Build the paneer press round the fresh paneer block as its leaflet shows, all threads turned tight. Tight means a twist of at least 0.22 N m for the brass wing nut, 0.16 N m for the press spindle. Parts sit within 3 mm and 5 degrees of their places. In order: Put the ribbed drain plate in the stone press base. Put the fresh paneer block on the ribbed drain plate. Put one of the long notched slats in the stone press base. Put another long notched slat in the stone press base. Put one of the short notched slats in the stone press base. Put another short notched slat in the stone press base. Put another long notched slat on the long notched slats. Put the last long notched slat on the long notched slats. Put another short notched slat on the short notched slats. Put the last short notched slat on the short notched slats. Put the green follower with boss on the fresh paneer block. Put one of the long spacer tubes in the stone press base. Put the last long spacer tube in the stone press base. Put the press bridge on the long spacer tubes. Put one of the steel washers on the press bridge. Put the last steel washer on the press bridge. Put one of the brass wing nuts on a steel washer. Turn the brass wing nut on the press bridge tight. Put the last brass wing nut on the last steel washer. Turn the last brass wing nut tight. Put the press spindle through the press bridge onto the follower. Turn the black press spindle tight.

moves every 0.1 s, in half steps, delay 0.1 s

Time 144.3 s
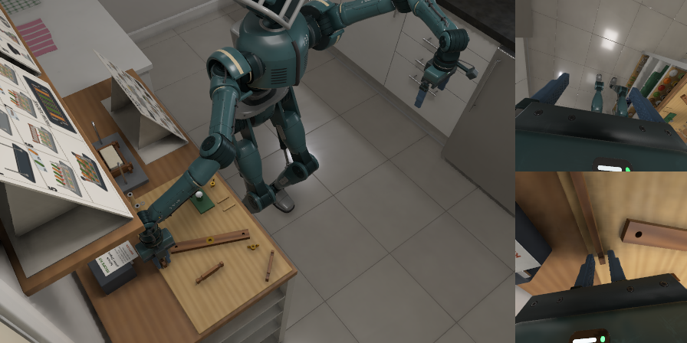C554 R423844408510599487581499558024e472754455 L638754511501600499424500435110e622712583

R500500500500500500500
R500500500
hold
hold
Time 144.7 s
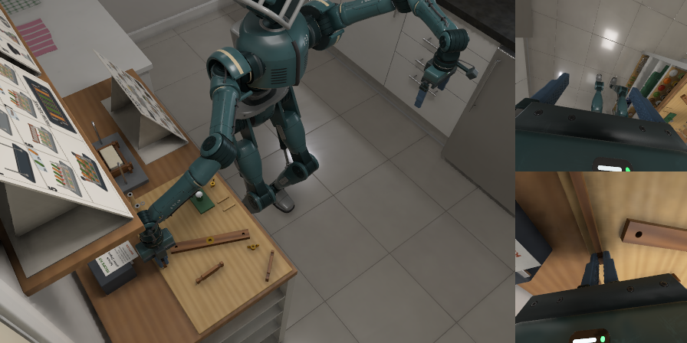C554 R424844408510599487581499558009e472754455 L638754511501600499424500435110e622712583

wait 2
R500494500
R500484500
R500462500
R500440500
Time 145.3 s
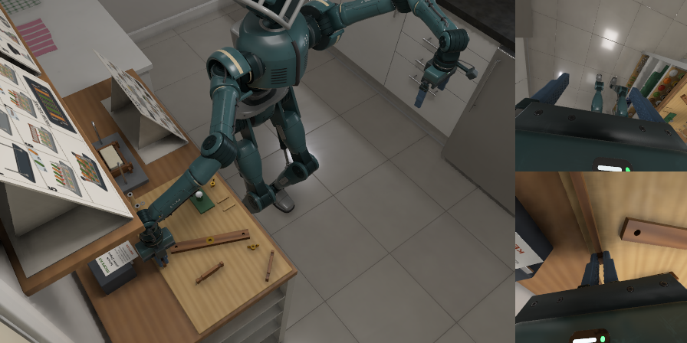C554 R424840408510599487581499558009e473752455 L638754511501600499424500435110e622712583

R501412502
R499396506
R498398523
R496416542
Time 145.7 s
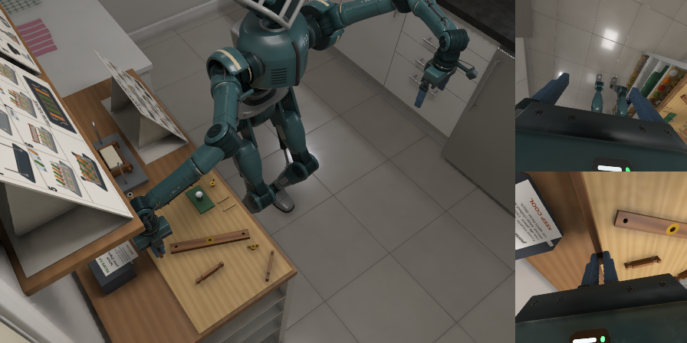C554 R423821410510599487581500558009e477740456 L638754511501600499424500435110e622712583

R494444570
R493468594
R488486614
R483496623
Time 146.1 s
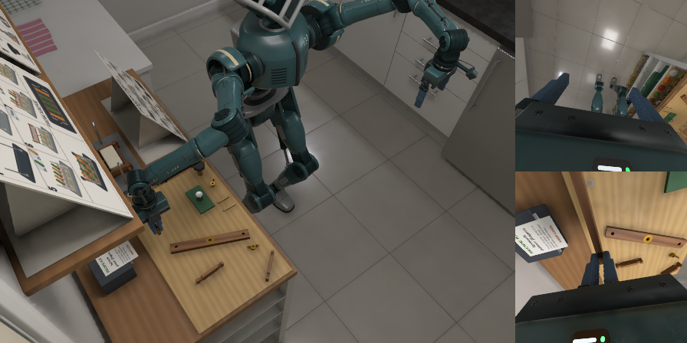C554 R422812428510599486581500558009e482729459 L638754511501600499424500435110e622712583

R476500627503502500500
R472502625
R462502623
R454502619
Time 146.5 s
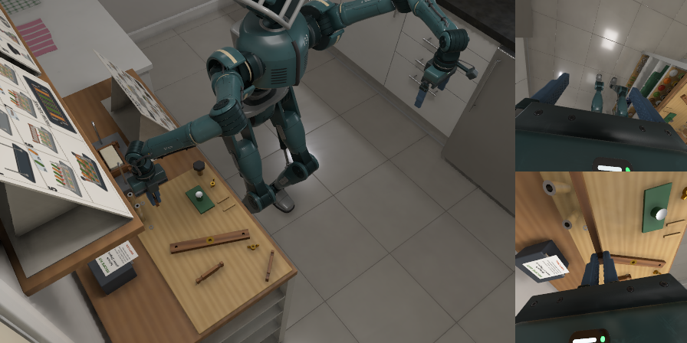C554 R416812454510599486582500557009e478724461 L638754511501600499424500435110e622712583

R444502617
R437502612
R432508606500502500500
R429518599
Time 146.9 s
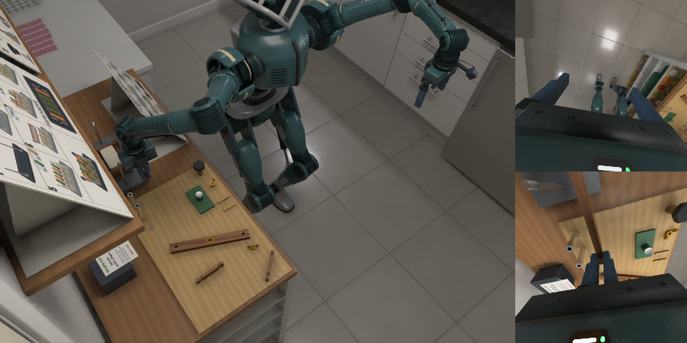C554 R403812477510598486582500557009e461725462 L638754511501600499424500435110e622712583

R425534591
R426546583
R432552572
R443550560
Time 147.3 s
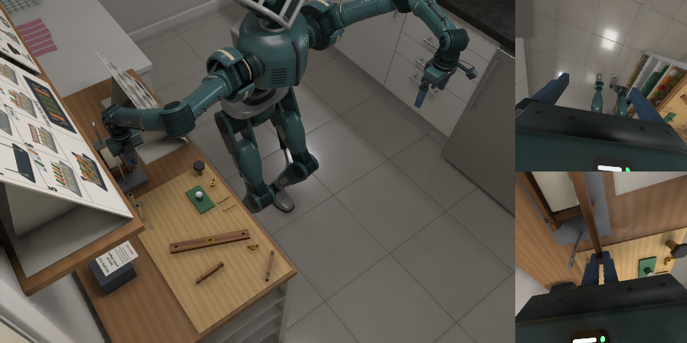C554 R388821495511598486582499557009e440733466 L638754511501600499424500435110e622712583

R459538542
R473524527
R486512512
hold
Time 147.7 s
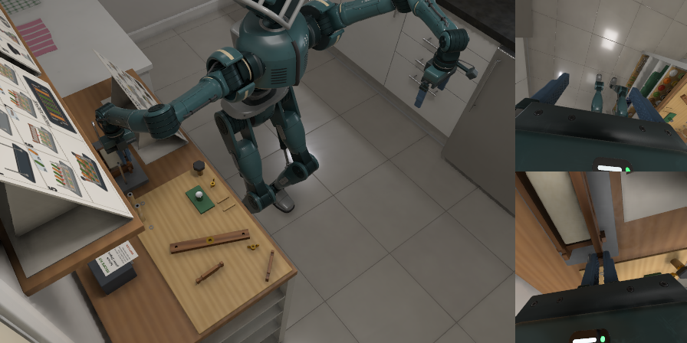C554 R382827501510598486582500557009e431739470 L638754511501600499424500435110e622712583

hold
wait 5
R501504502
R500512503502500499500
R500520503
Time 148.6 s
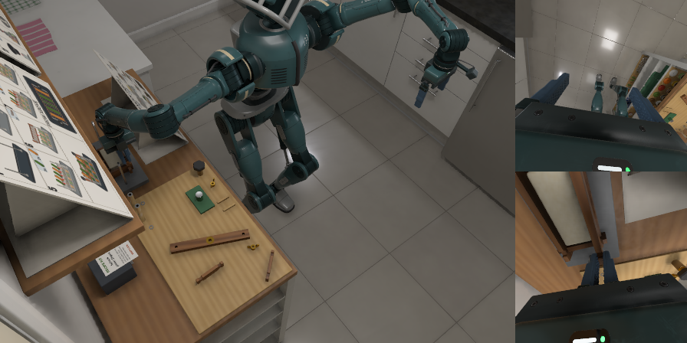C554 R382828501510598486582500557009e431739470 L638754511501600499424500435110e622712583

R500520500
R500518500
R500516500
R500516500
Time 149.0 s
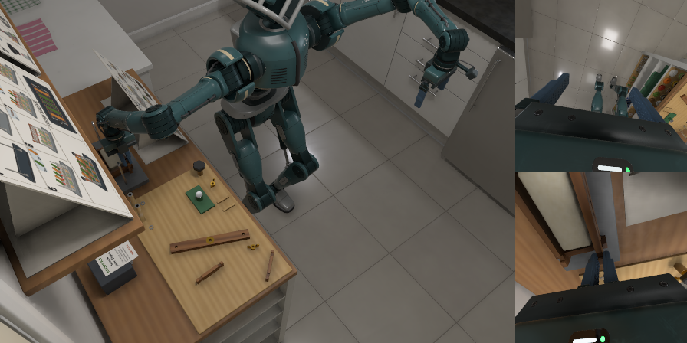C554 R382832501511598486582499557009e429740471 L638754511501600499424500435110e622712583

R500514500
R500508500
hold
hold
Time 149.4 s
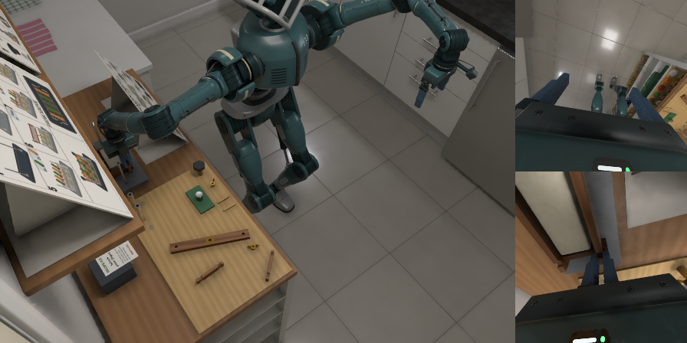C554 R382834501511599486582499557009e429741471 L638754511501600499424500435110e622712583

R500502500500500500510
R500502500500500500506
hold
hold
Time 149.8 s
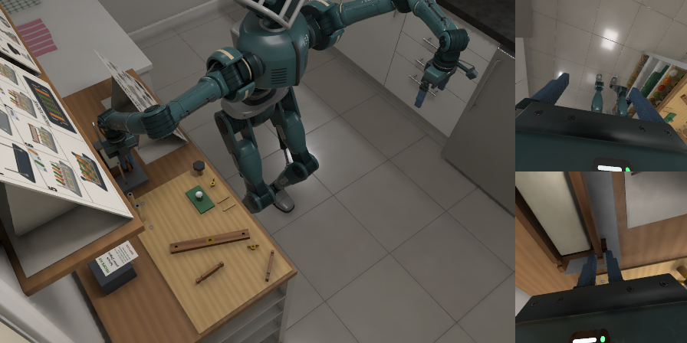C554 R382834501510599486582499557015e429741471 L638754511501600499424500435110e622712583

hold
hold
R500490500
R500476500
R500448500
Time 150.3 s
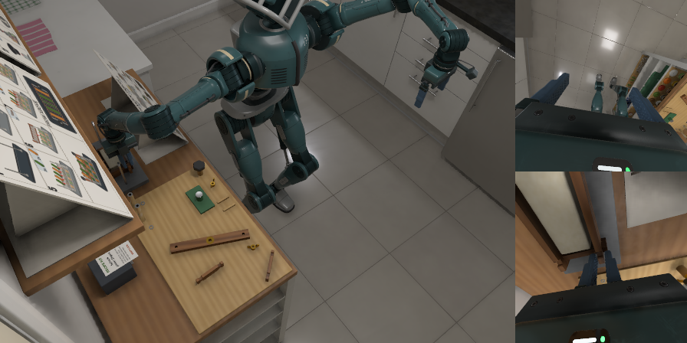C554 R382832501510599486582499557015e429740470 L638754511501600499424500435110e622712583

R500426500
R503404495
R508398488500500500540
R521410469500500500540
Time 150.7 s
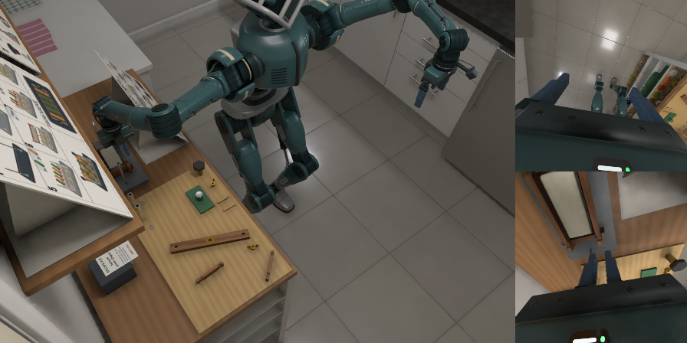C554 R383813500510599487582499557019e436736467 L638754511501600499424500435110e622712583

R536432449499500498540
R551460424499500498540
R564482405500498500540
R571496394500496500540
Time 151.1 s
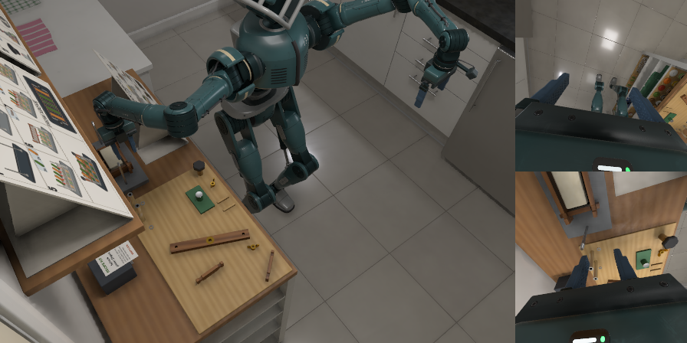C554 R393804486510599486582499557055e453729462 L638754511501600499424500435110e622712583

R575498393500498500540
R580500397500498500540
R586500400500498500537
R588500403499498498500
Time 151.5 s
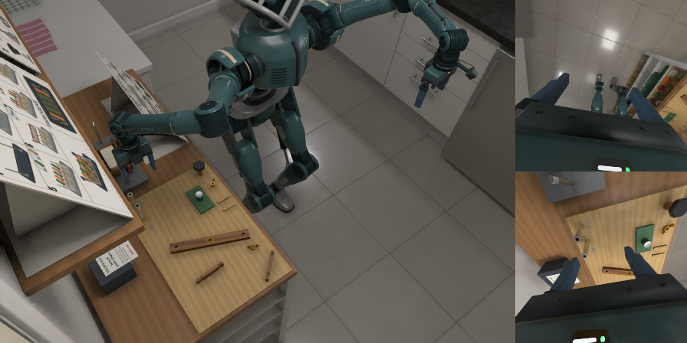C554 R409804464510599487581499558091e475726460 L638754511501600499424500435110e622712583

R588500403499498498500
R587500401
R586500400500496500500
R583498397
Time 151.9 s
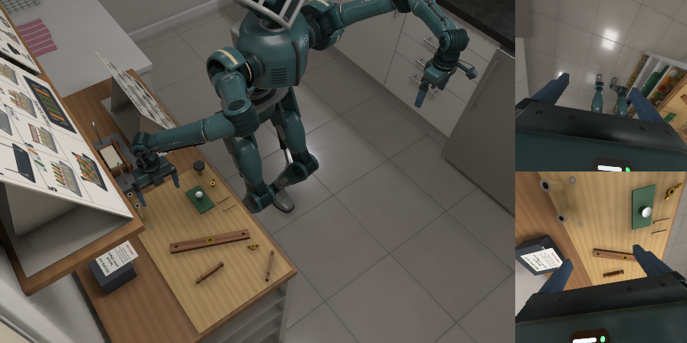C554 R428804444510599487580499560110e493727462 L638754511501600499424500435110e622712583

R582502398
R577514402499498498500
R571528407
R565550415499498498500
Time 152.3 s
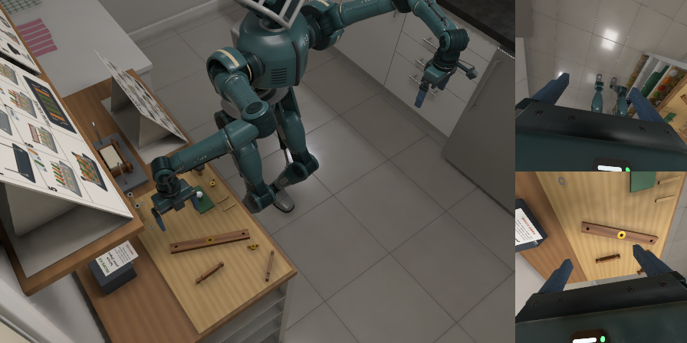C554 R444807424511599488579499561110e503732464 L638754511501600499424500435110e622712583

R559572424
R553590432500498500500
R548598436
R541594443
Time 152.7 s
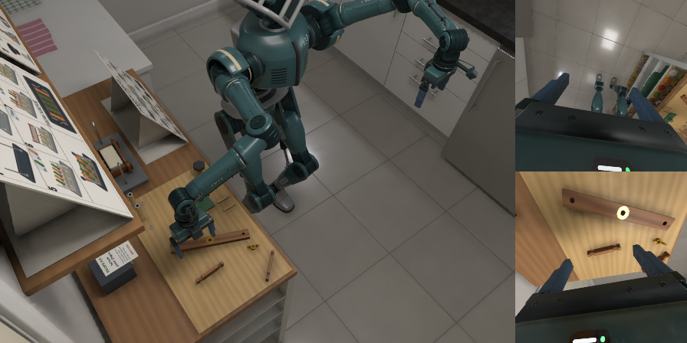C554 R456824409511599489579498562110e504744461 L638754511501600499424500435110e622712583

R536582452
R526558465497498500500
R513536478
R504516489
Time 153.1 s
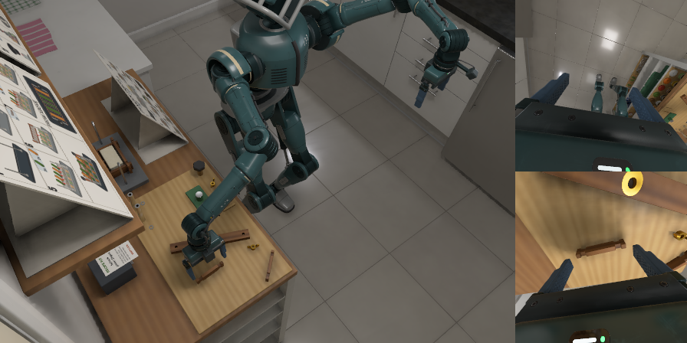C554 R462837401511599488578499563110e502754460 L638754511501600499424500435110e622712583

hold
R500500500
hold
hold
R500510500
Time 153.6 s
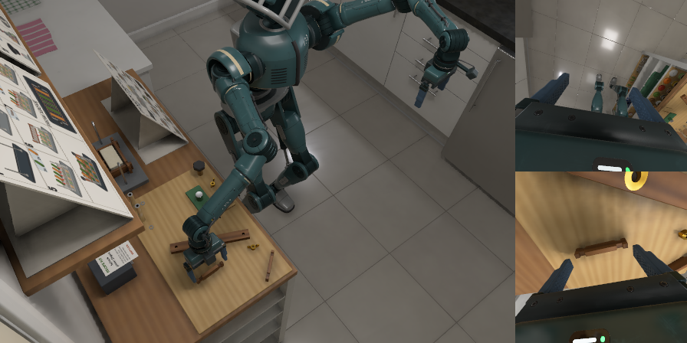C554 R462838401511599488578499563110e502754460 L638754511501600499424500435110e622712583

R500522500
R500534500
R499538498
R498530501
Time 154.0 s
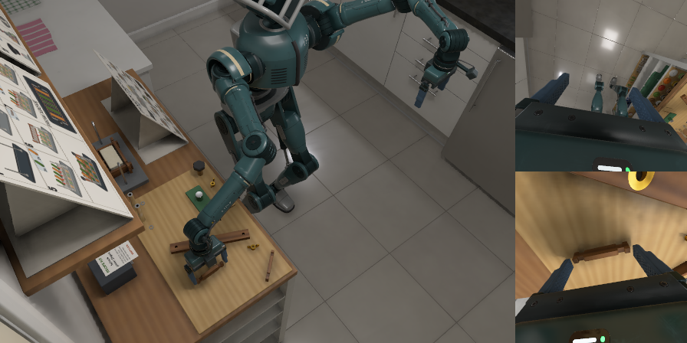C554 R462844401511599488578499563110e501758459 L638754511501600499424500435110e622712583

R500516500
hold
hold
hold
R500500500500500500460
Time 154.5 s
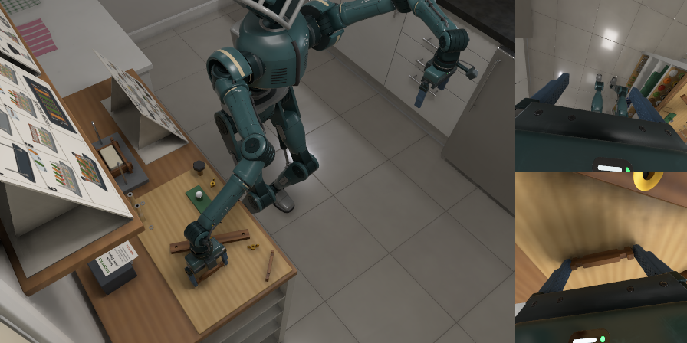C554 R462846401511599488578499563110e500760459 L638754511501600499424500435110e622712583

R500500500500500500460
R500500500500500500460
R500500500500500500490
R500500500500500500490
R500500500500500500490
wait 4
R498494501
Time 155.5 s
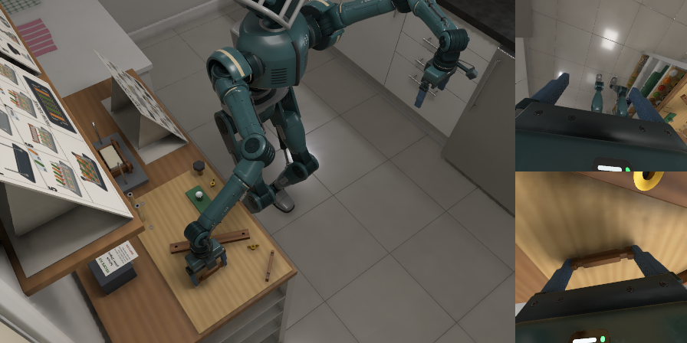C554 R462846401511599488578499563103e500760459 L638754511501600499424500435110e622712583

R497486503
R494468508500494500500
R487450516500486500500
R476426528500474500500
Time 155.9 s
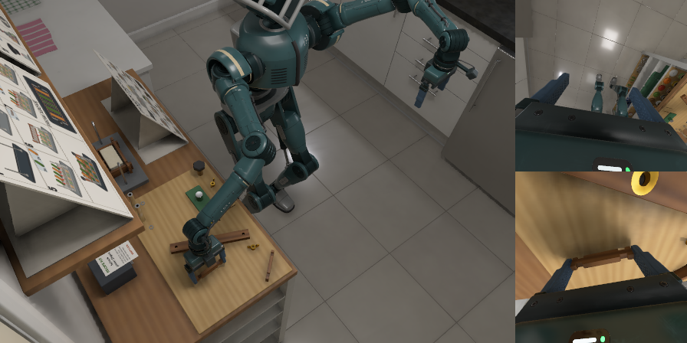C554 R460840402511599488575499566103e501755460 L638754511501600499424500435110e622712583

R467410538500466500500
R459398547502458499500
R455396553502454499500e487426506
R451400557500450500500e484428508
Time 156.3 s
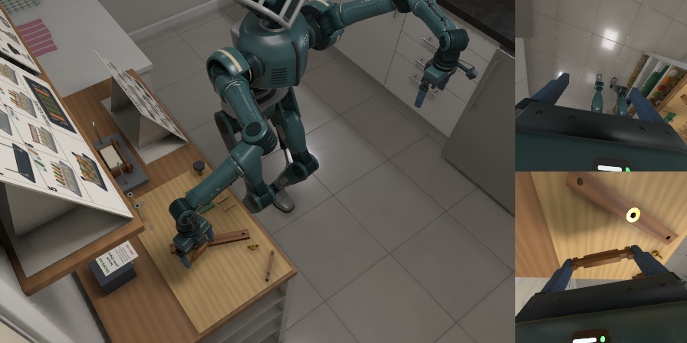C554 R453819411515598491553499585103e501741460 L638754511501600499424500435110e622712583

R448408562501446502500e478436508
R441428570503440500500
R432448578503432500500
R423472585500424500500
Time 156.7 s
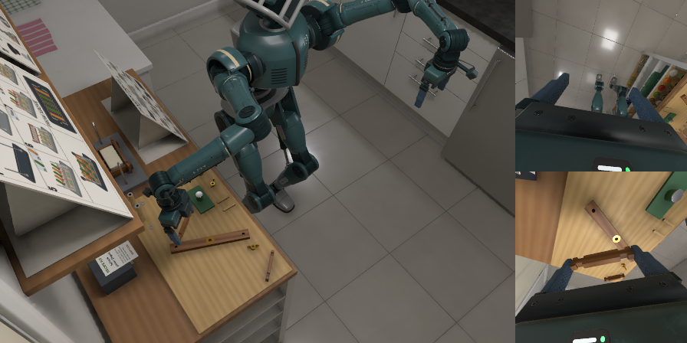C554 R441804426517598499513499599103e495730462 L638754511501600499424500435110e622712583

R418488592500418500500
R414496597500414500500
R413498599501412502500
R413500599501412502500
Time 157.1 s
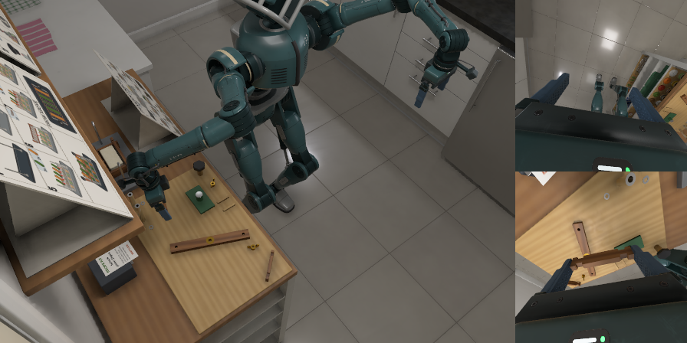C554 R423802445516598508455500589103e483725461 L638754511501600499424500435110e622712583

R412500597501412502500
R410500596500412500500
R409500597500412500500
R410500598500412500500
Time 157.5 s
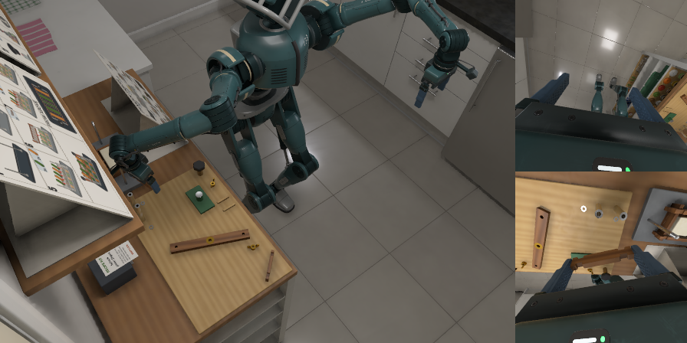C554 R404802465509598515411501545103e470721462 L638754511501600499424500435110e622712583

R412500597501412502500
R410500596501412502500
R411502593500414500500
R417512585500420500500
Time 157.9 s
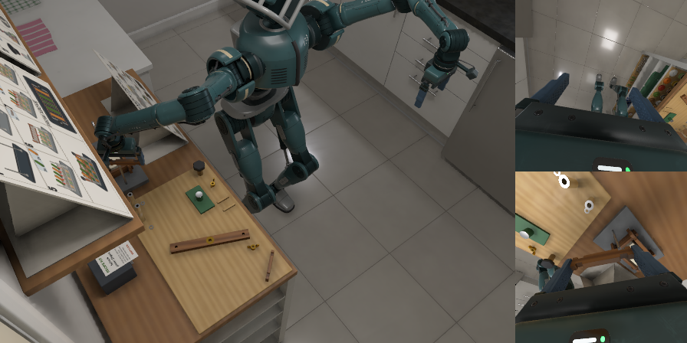C554 R386802485499599517401502484103e454716468 L638754511501600499424500435110e622712583

R427524574498428501500
R445548556500446503500
R463572536501464502500
R480588517501480502500
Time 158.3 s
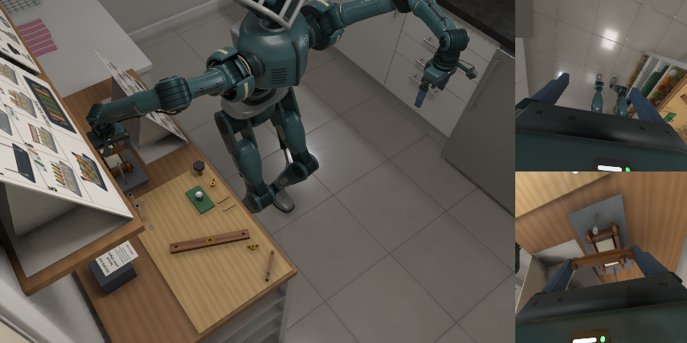C554 R374812498492599515415501447103e440717474 L638754511501600499424500435110e622712583

R493588504
R500568500
R502542499
R502520499
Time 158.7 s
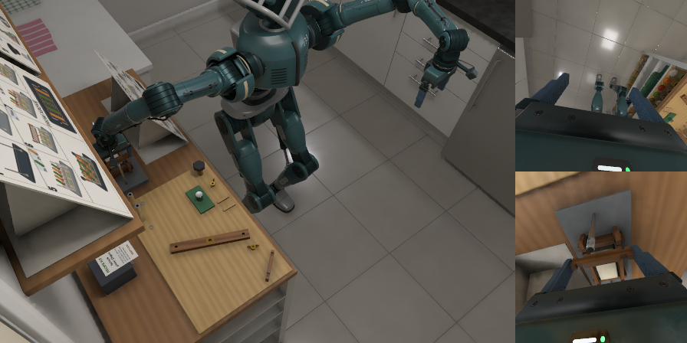C554 R373826498491599515417501444103e433723475 L638754511501600499424500435110e622712583

hold
hold
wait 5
R498502501
R497508503
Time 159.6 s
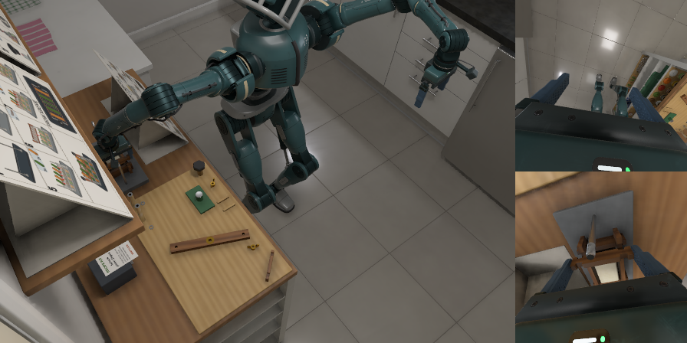C554 R373827498491599514417501444103e432723475 L638754511501600499424500435110e622712583

R497514503499500498500
R498516501
R500516500
R499516498
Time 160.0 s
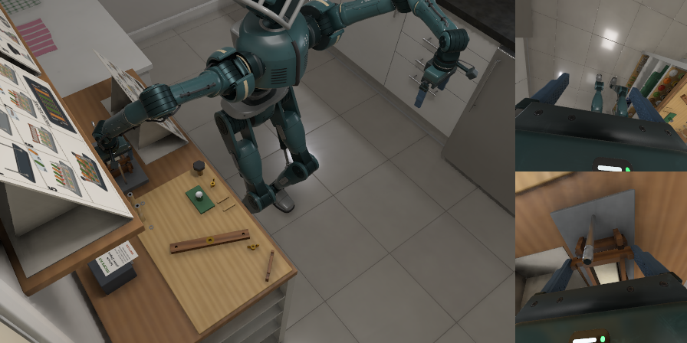C554 R373830499492599514417501444103e430725475 L638754511501600499424500435110e622712583

R499516498
R500512500
R501508502
R500508500
